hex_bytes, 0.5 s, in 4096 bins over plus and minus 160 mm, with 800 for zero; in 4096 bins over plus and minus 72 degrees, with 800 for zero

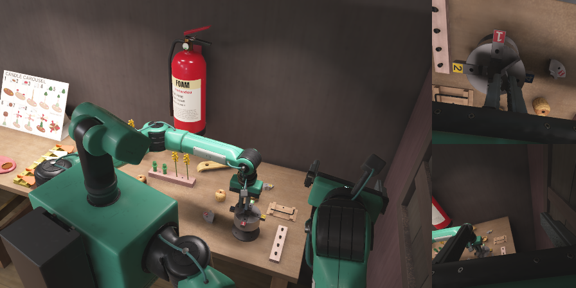R 267 445 529, 37 25 89, 92 7 -40, 110. L 132 951 951, 0 100 0, -93 0 36, 11. Base. Camera 1085, 2 58 82, 100 -3 0

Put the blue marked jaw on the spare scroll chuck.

80080080080080080000080280186080B7F980EFFA800800800
